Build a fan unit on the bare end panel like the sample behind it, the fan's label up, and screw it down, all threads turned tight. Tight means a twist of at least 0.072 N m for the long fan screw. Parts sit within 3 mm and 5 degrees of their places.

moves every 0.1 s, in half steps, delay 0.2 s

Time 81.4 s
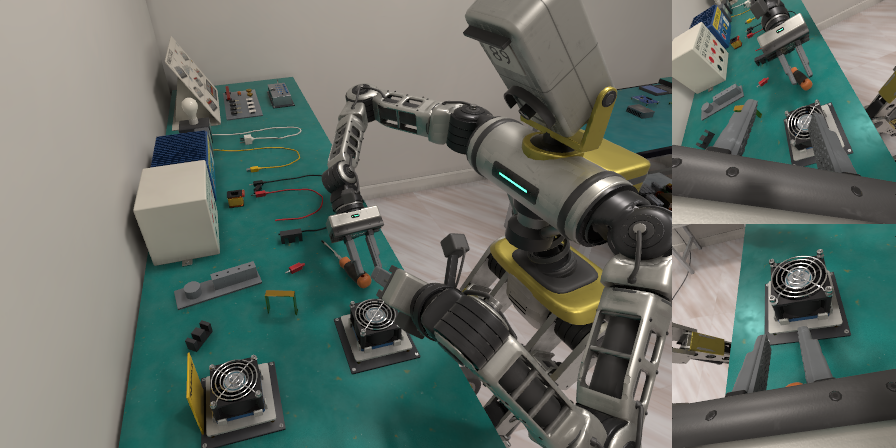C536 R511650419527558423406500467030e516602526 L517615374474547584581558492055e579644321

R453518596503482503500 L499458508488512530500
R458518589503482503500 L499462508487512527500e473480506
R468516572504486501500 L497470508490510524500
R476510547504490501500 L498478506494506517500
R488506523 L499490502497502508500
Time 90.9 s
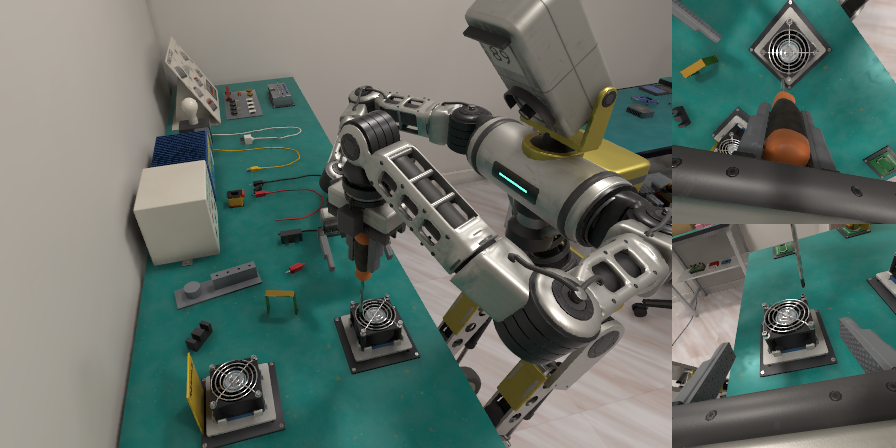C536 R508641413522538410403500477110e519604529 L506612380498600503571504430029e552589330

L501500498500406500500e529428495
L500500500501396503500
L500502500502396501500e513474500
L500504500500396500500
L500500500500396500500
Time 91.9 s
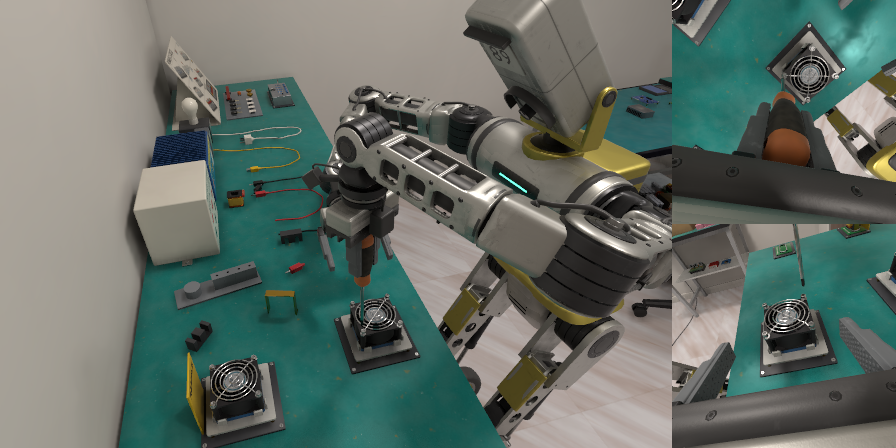C536 R508641412522538410403500477110e519604529 L506614380500600500562500578029e558571331

L500500500500396500500
L500502500500396500500
L500502500499396502500
L500502500500396500500
L500502500500394500500e510474509
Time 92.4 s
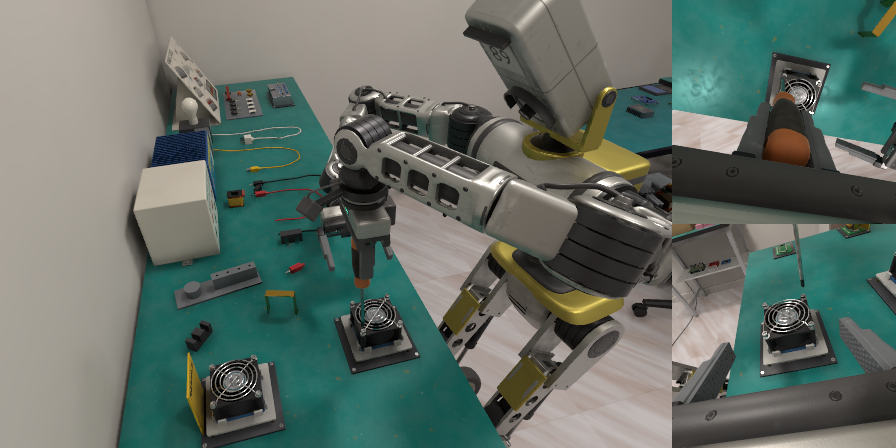C536 R508641413522538410403500477110e519604529 L506615380500600500470500596029e560566332

L500502500500394500500
L500500500499396502500
L500502500500396500500
L500502500500396500500
L500502500500396500500
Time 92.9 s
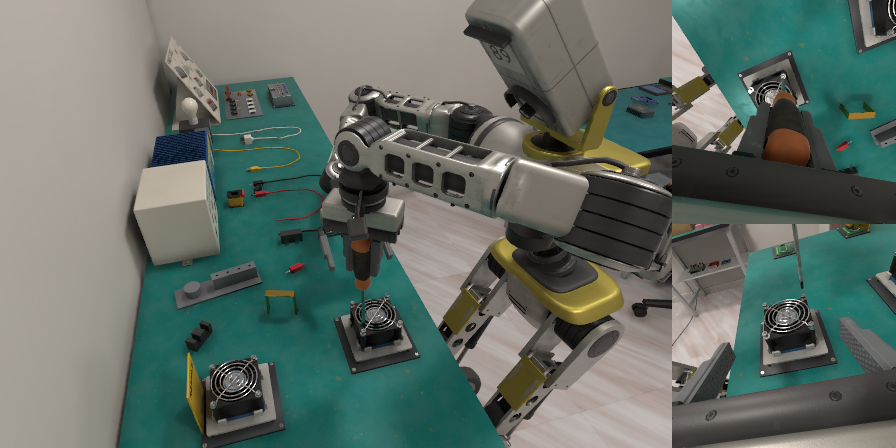C536 R508641413522538410403500477110e519604529 L506615380500600500404500529029e562560334

L502502501500418500500
L500500500500460500500
hold
hold
hold
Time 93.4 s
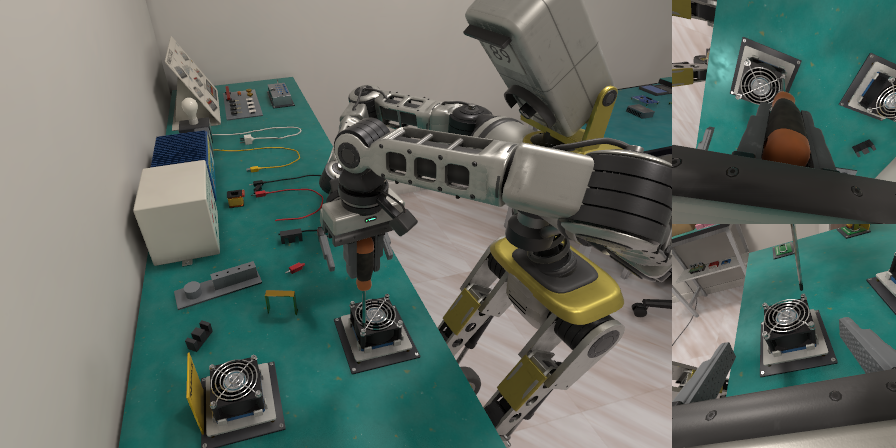C536 R508641413522538410403500477110e519604529 L506616380500600500407500463029e564556337

L500506500
L498512499
L498516499
L498514499500506500500
L499510502500546500500
L500506500500588500500e495516490
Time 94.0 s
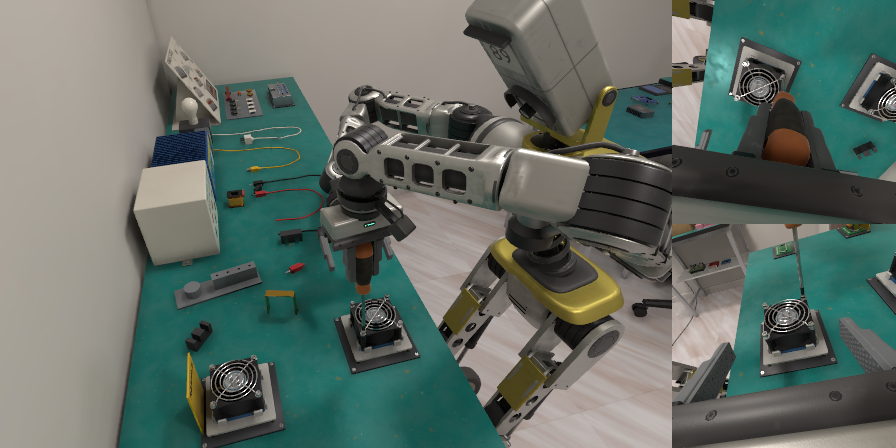C536 R508641413522538410403500477110e519604529 L506618380500600500407500464029e563557337

L500506500500608500500
L499506502500612500500
L499506502500612500500
L500506500500612500500
L500504500500612500500
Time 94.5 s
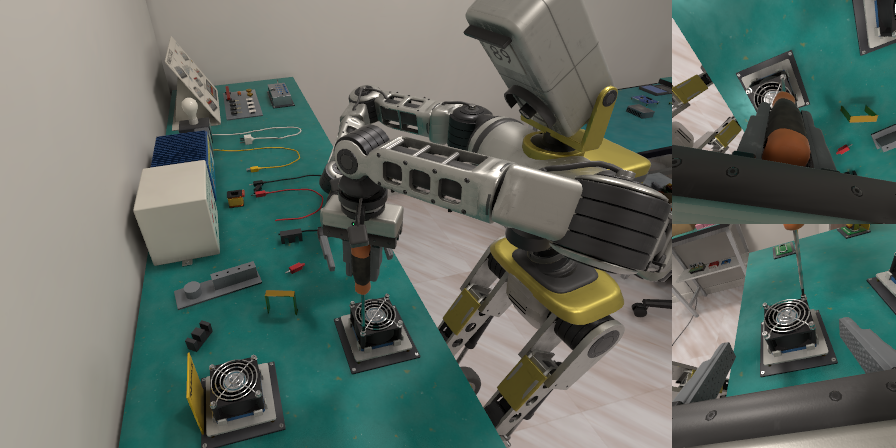C536 R508641413522538410403500477110e519604529 L506618380500600500411500545029e561561334

L502504501500612500500
L502504501500612500500
L503504499500614500500e497518491
L501504498500614500500
L501504498500612500500
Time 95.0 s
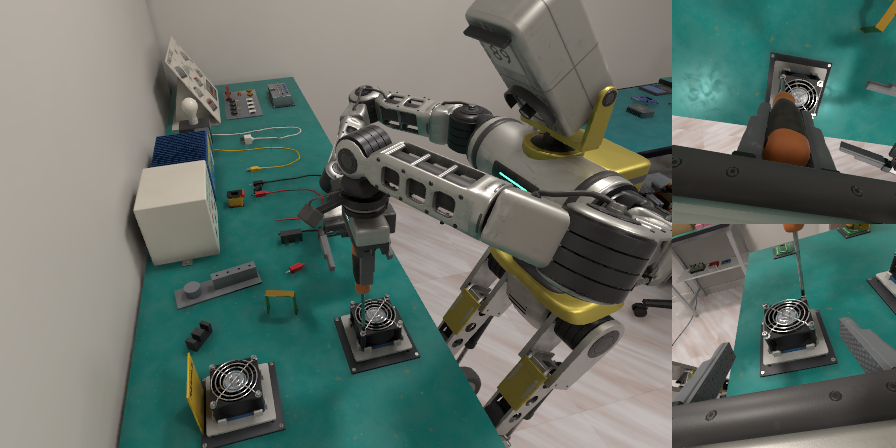C536 R508641413522538410403500477110e519604529 L506618380500600499494501600029e559568332

L501504498500612500500
L501504498500612500500
L501504498501612498500
L499504497501612498500e495516496
L499504497500614500500
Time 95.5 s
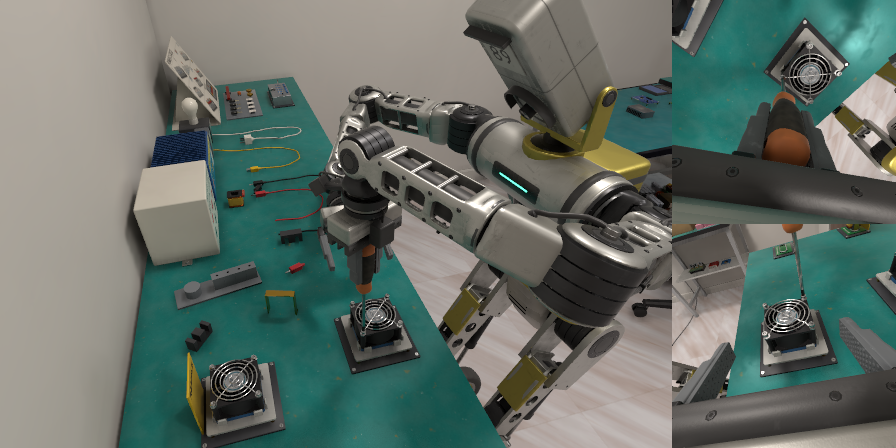C536 R508641413522538410403500477110e519604529 L507619380500600500583501556029e558573330

L501504498500614500500
L499504497500612500500
L499504497500612500500
L497504497500612500500
L497504497500612500500e496512499
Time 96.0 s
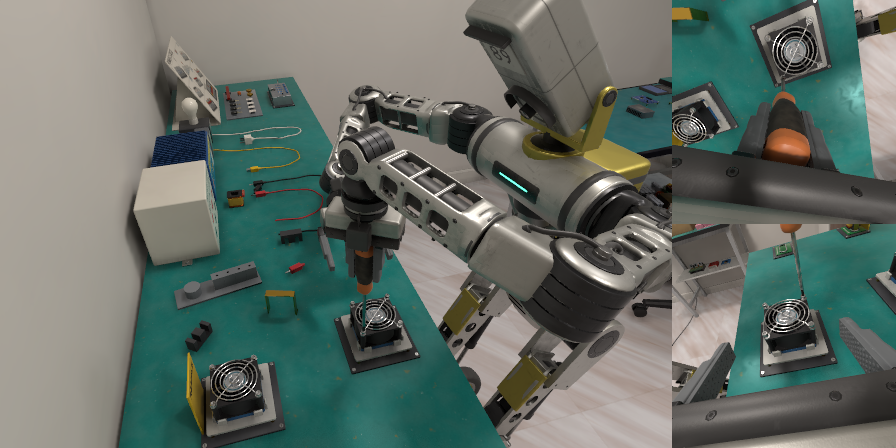C536 R508641413522538410403500477110e519604529 L507619380500600500590500457029e556578329

L496504499500612500500
L498502499500604500500e502494501
L498496499500562500500
L498488499500508500500
L500486500499450502500e505480504
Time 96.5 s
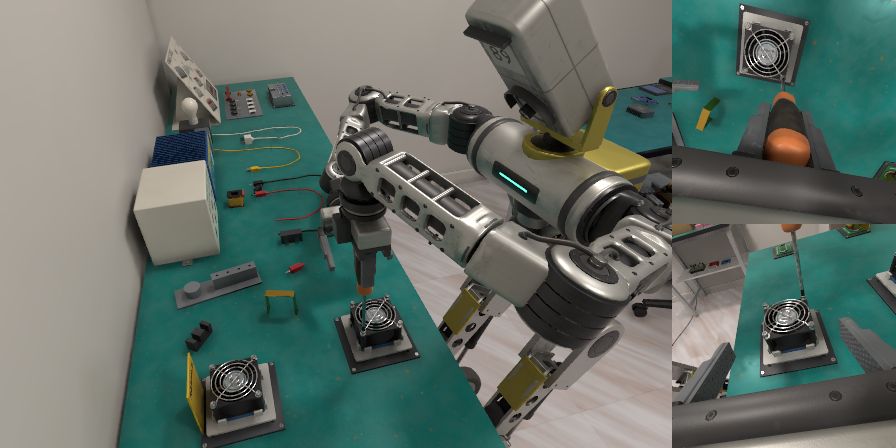C536 R508641413522538410403500477110e519604529 L506619379500600500515500401029e555580329

L502494501499410502500e508478501
R500500500 L502500501500394500500
L502500501500390500500
L501498503500390500500
L501498503500390500500e509480503
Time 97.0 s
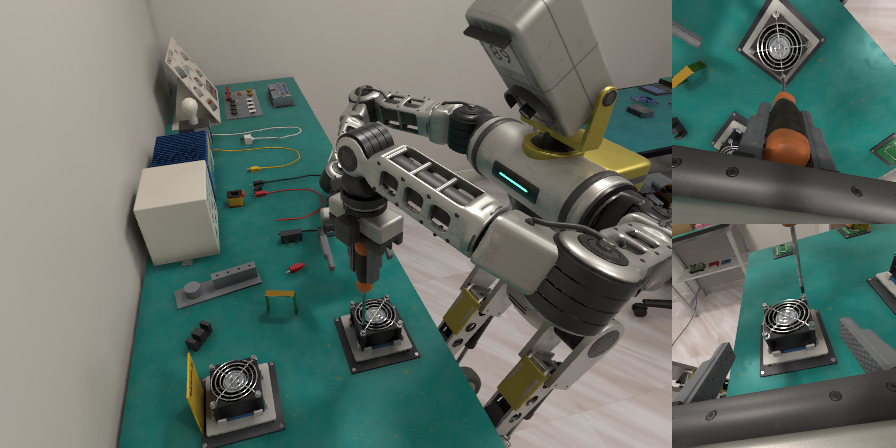C536 R508641412522538410403500477110e519604529 L507617379500600500571500429029e557576329

L501500503502390501500
L499500502499390502500
L500500500499390502500
L499498502500390500500e508476507
L499498502500390500500
